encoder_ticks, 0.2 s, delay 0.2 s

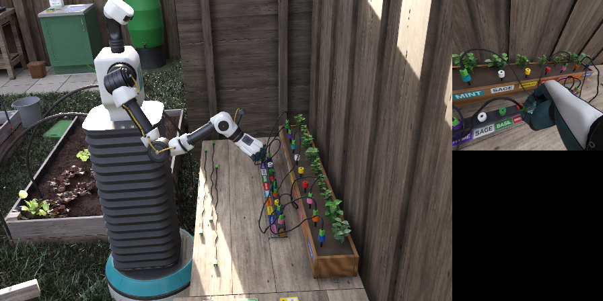R joints 23 18 96 8 -75 49, 580 -344 142, 28 30 -91, 76 -65 2, 0, tips 15 37 123, 18 58 125, 6 45 63, -10 44 56, -22 42 51. Torso joints 420. Base. Camera 424 -2007 1066, 1 88 -47, 100 -4 -6
2307,2249,3146,2137,1190,2606,0,15,37,123,18,58,125,6,45,63,-10,44,56,-22,42,51,420,0,0,2048

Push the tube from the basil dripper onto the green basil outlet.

2294,2233,3093,2200,1360,2709,0,21,62,112,20,33,113,6,45,63,-10,43,56,-22,42,50,420,0,0,2048
